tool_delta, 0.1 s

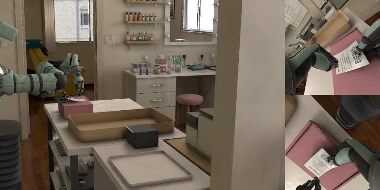R -431 466 2195, 86 46 21, -42 88 -20, 0, tips 12 34 104, 16 42 105, 4 42 104. L -366 440 2232, -1 100 0, -64 -1 77, 0, tips 11 -33 104, 18 -40 105, 4 -41 105. Base. Camera 567, 0 20 98, 100 -1 0

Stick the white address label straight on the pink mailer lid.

R500500500499500500500t503515494i501490496m500497498 L501488520501499500500t501497499i500500500m500500499 B500500500
